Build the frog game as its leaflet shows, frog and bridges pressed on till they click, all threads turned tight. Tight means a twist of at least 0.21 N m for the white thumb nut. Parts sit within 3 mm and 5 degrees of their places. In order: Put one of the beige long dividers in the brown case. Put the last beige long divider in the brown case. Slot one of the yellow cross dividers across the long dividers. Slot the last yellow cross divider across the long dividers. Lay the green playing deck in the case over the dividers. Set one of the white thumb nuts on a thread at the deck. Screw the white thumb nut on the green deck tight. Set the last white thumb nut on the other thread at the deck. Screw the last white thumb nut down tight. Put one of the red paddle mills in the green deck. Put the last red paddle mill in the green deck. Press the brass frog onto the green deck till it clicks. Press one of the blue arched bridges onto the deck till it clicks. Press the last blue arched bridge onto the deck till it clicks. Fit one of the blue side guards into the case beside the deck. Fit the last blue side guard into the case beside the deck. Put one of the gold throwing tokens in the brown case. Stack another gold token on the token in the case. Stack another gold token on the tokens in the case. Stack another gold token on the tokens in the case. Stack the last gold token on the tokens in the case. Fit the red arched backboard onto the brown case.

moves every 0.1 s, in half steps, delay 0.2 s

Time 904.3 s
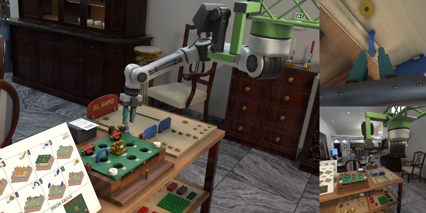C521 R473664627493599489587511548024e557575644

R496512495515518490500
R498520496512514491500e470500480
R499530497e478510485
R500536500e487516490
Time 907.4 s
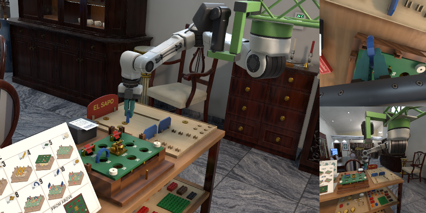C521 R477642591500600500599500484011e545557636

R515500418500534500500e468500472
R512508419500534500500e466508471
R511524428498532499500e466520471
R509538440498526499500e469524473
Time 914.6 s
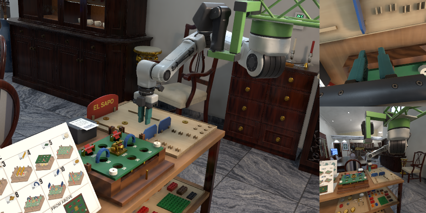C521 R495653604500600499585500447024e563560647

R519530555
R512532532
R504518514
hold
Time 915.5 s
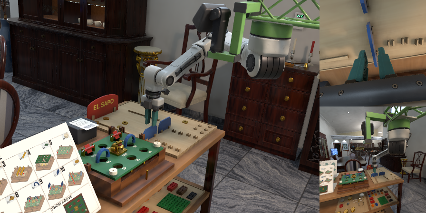C521 R500662619500600500585500447024e571564650

R500540500
R500536500e490522497
R500522500
R500510500
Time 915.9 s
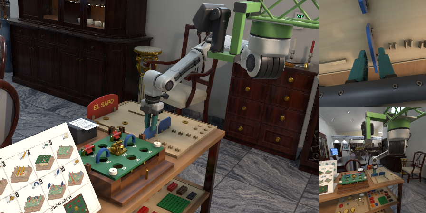C521 R500669619500600500585500447024e570569649

hold
hold
R501498498500500500476
hold
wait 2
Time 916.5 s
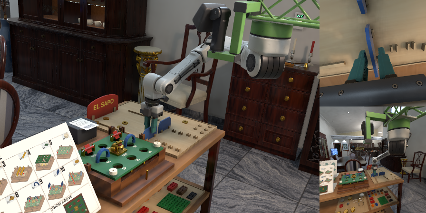C521 R500670619500600500585500447024e569570649

hold
hold
hold
hold
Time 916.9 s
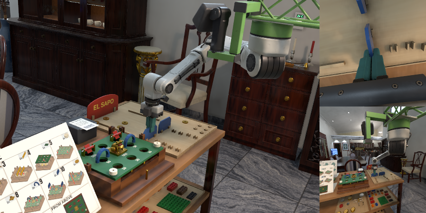C521 R500670619500600500585500447005e569570649

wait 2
R500472500
R498442499
R494420487500506500500e503448499
R485414473500512500500e486444492
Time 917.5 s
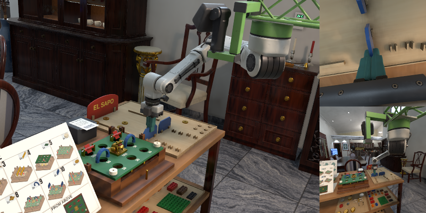C521 R500666619500600500584500446005e570566650

R472420452500520500500e468452484
R462432434500530500500e451466477
R454446420498534499500e441480471
R451452417500536500500e435482465
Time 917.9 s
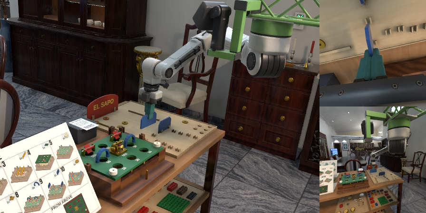C521 R495649612499600500578501437005e565556647

R451464417500538500500e428486456
R449468416500538500500e431492456
R449474416500538500500e431494451
R452478415500538500500e431496447
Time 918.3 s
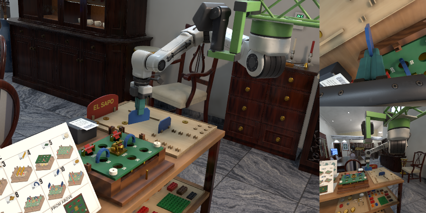C521 R484640594500600500557500418005e550553639

R451480417500536500500e435498444
R449482416499536502500e437498441
R449484416499538502500e441500438
R451484417500538500500e442500432
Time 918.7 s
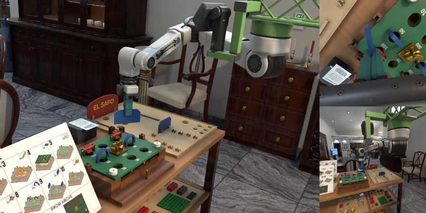C521 R473635576500600500532500405005e535552627

R451488417500538500500e446502430
R449488416499538502500e448504426
R452492415499538502500e452508424
R451494417499536502500e455508419
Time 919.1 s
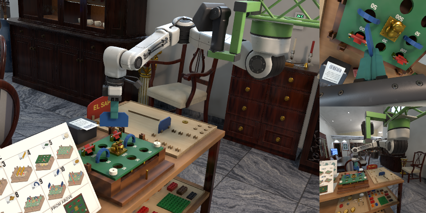C521 R461632558500600500504500400005e522553612

R449498416500536500500e457512411
R449502416500538500500e462518409
R451510417499538502500e464524406
R452520419501536503500e472528403
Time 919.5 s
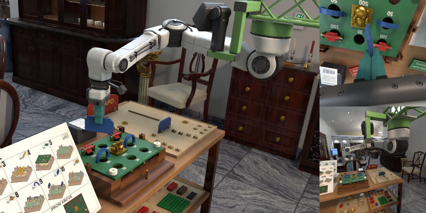C521 R450631540500600500476500403005e512556593

R457536427501532503500e475536403
R466550439499526502500e483544417
R477552464499516502500e492538445
R488544484501508503500
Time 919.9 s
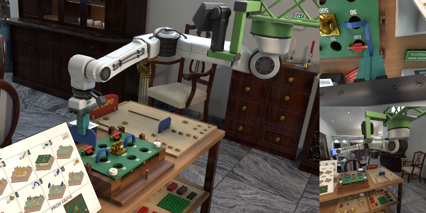C521 R440637523500600500451500413005e507563572

R497524498
R500508500500500500500
hold
hold
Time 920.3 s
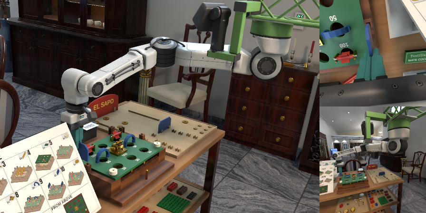C521 R438645520499600500446500416005e506567569

hold
R500504500
R500508500
R500510500
R500508500
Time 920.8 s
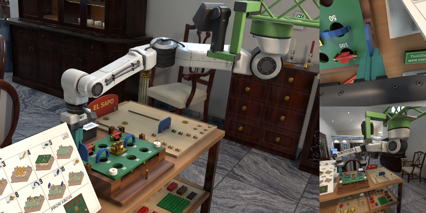C521 R438646520500600500447500415005e506568568

R500510500
R500510500
R500508500
R500508500
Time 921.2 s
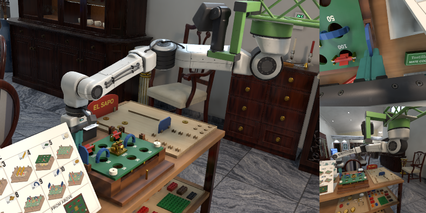C521 R438648520500600500447500415005e506570568

R503510499
R503510499
R500510500
R500510500
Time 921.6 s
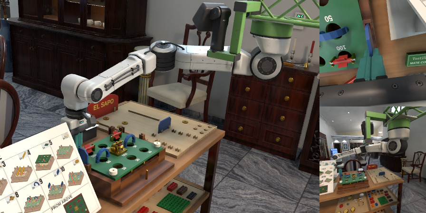C521 R438650520500600500447500415005e506571568

R500510500
R500508500
R500508500
R500508500
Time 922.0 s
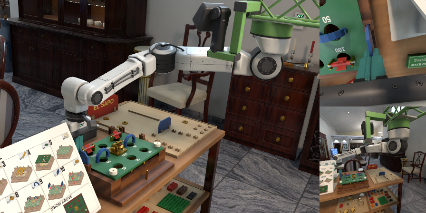C521 R438653520500600500447500415005e506572567

hold
hold
R501502498500500500515
hold
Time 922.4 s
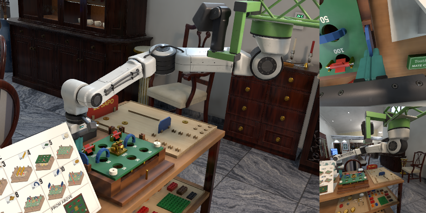C521 R438654520500600500447500415005e506573567

hold
hold
hold
hold
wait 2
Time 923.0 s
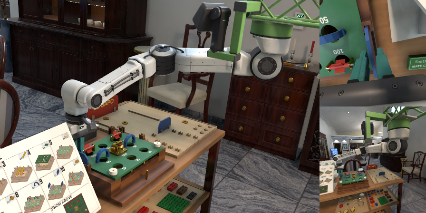C521 R438654520500600500447500415020e506573567

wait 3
R502472501
R502448504500502500504e499462513
R508440514500506500500
R518448529500510500500
R531464555500518500500
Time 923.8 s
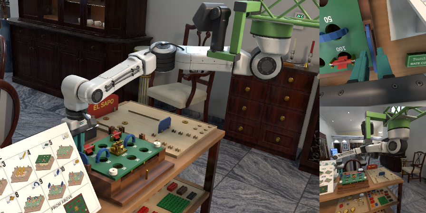C521 R438647520499600500446500416020e507567570

R542484575500526500500e519466596
R550500586499530497500e526474600
R553506588499530497500e529480595
R555510589500530500500e536482594
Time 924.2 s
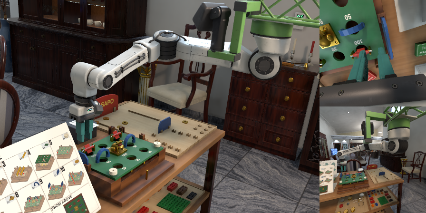C521 R446641533499600500434500425024e511560589

R553512588500530500500e540480587
R553514588499532497500e543486582
R553512588501532498500e548488581
R555514589500530500500e549488575
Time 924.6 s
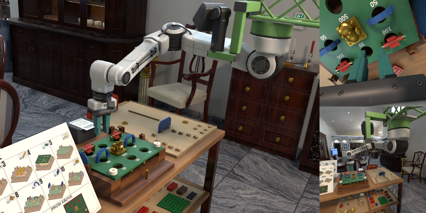C521 R458643552499600500418500442024e520556608

R553512588500530500500e555488573
R552512590500532500500e556488567
R552514590499532497500e560490564
R553512588498530499500e562494561
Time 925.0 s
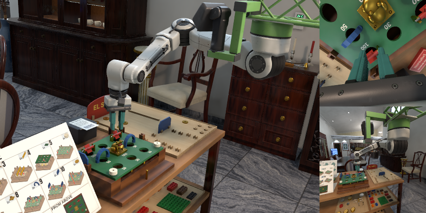C521 R470646571499600500407499463024e532553624

R553512588500530500500e566494558
R553512588500530500500e565492551
R553512588501530498500e565492547
R553512588501532498500e567494543
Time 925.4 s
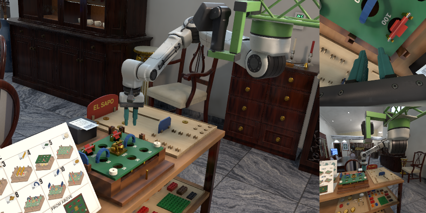C521 R482649590500600500401499486024e546552636

R551512587500532500500e571494541
R553512588500530500500e571496536
R552512590500530500500e569500533
R552514590500530500500e573498530
